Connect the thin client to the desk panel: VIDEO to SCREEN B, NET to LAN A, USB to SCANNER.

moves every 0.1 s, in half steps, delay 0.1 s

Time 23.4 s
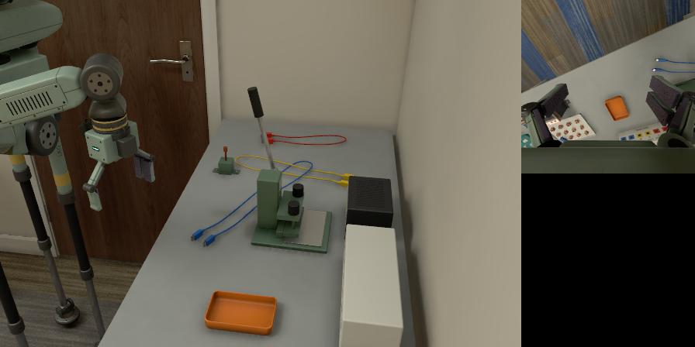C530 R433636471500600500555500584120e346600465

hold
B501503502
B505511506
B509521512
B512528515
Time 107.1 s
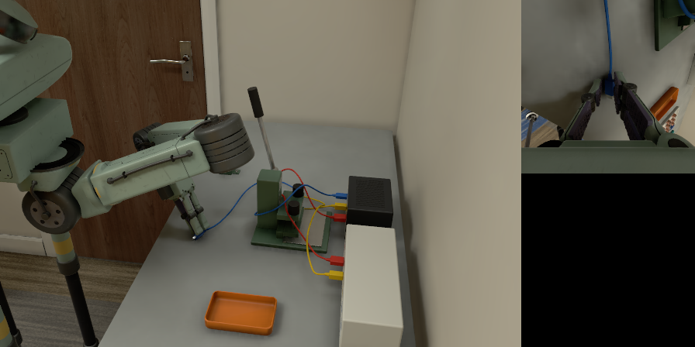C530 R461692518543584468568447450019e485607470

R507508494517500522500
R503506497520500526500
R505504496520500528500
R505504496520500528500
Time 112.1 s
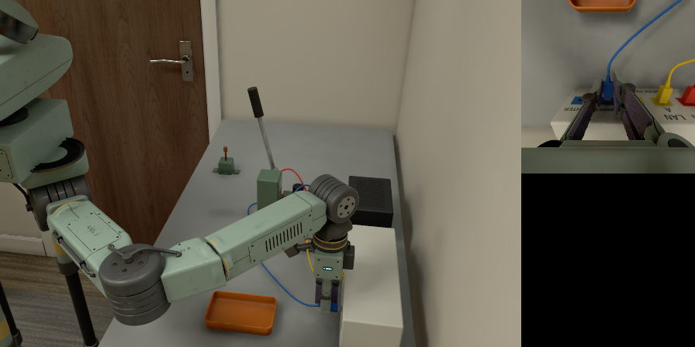C530 R535682442501600498517502599016e456630400

R514500498
R518500497
R520500496
R520500496
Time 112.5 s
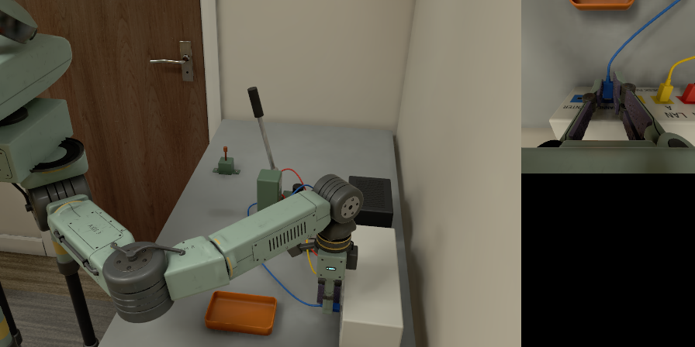C530 R536682442499600498517502599016e457630401

R516500498
R514500498
R510500497
R504500499
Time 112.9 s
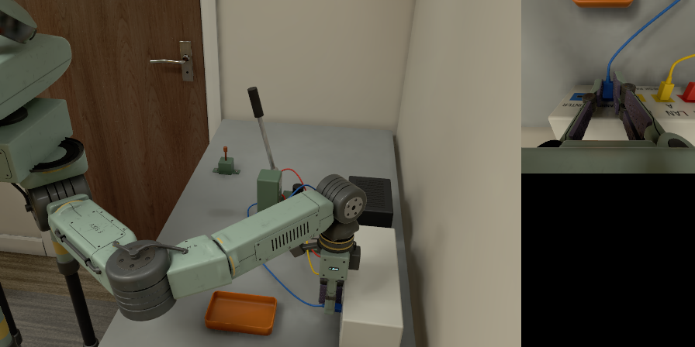C530 R537682442499600498516502599016e458630402

R502500499
R498500501
R496500501
hold
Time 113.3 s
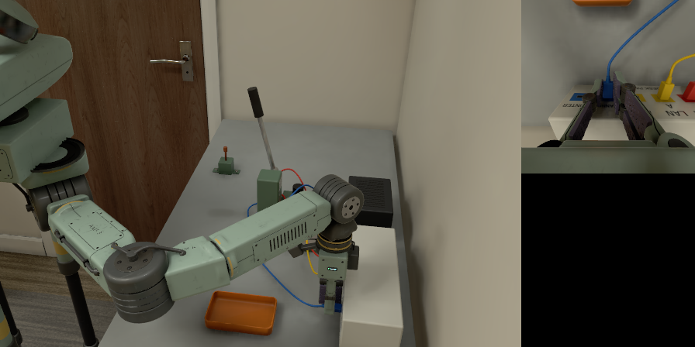C530 R537682442501600498517502599016e457630401

hold
R500500500500500500500
hold
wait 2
R498500501500500500510
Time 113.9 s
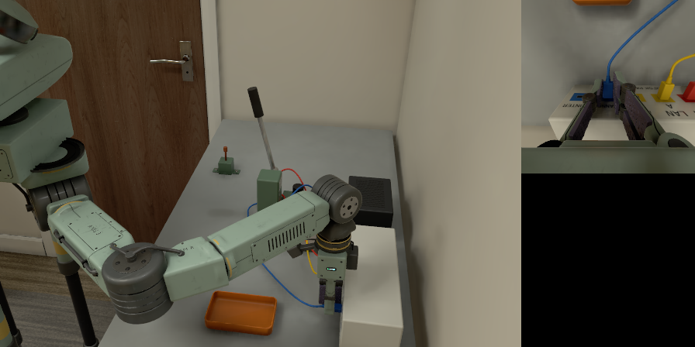C530 R537682442502600498517502599016e456630401

hold
hold
hold
R500496500
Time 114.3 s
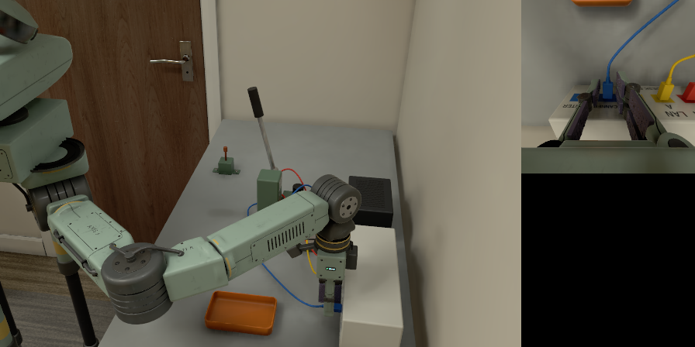C530 R536682442502600498517502599026e456630401

R498484501
R494462502500500500540
R490426501500500500540
R476402503501500502540
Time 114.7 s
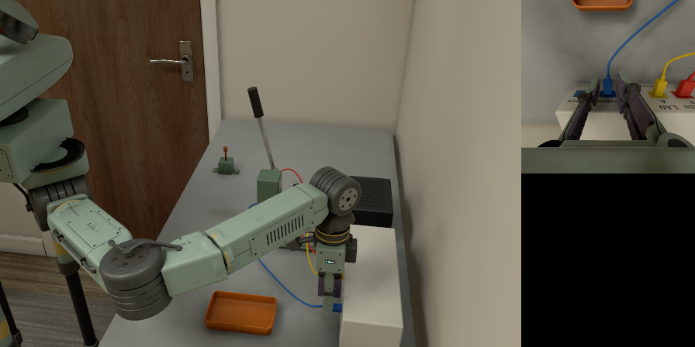C530 R535677442502600498517502599030e456628401

R443396510502500501540e462424490
R411416515502500501540e437428476
R391450518502500501540
R395482519503500503540
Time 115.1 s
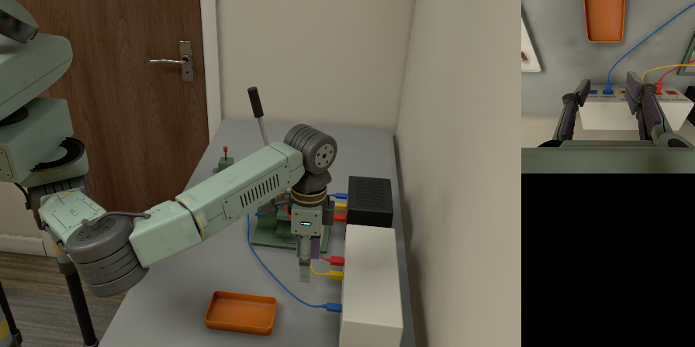C530 R521657445502600499517501599063e448615398

R419496515501500504540
R443500510501500504540
R466500505501500502535
R484502502
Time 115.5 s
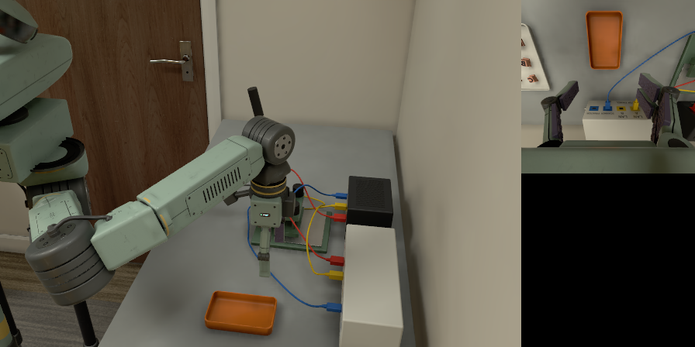C530 R505655447501600500517500599099e437613393

R492502502
hold
hold
hold
hold
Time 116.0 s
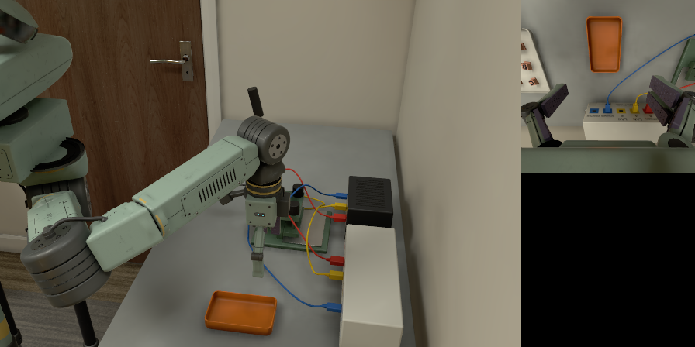C530 R504655448500600500517500599120e435613392

hold
hold
R502502499
hold
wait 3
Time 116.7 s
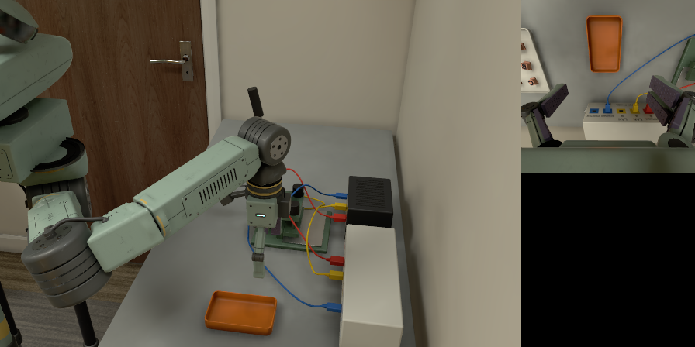C530 R504656448500600500517500599120e435613392

hold
hold
hold
hold
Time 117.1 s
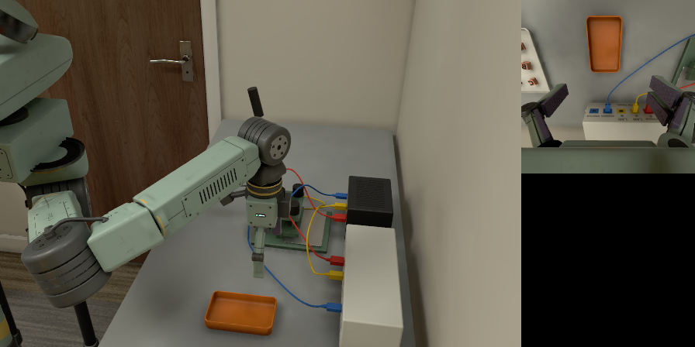C530 R504656448500600500517500599120e435613392

hold
hold
hold
hold
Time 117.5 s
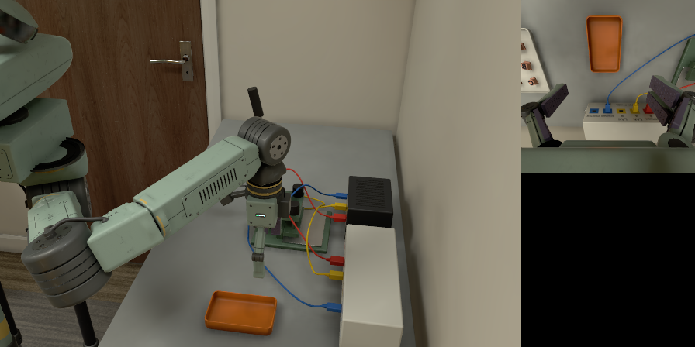C530 R504656448500600500517500599120e435613392

done
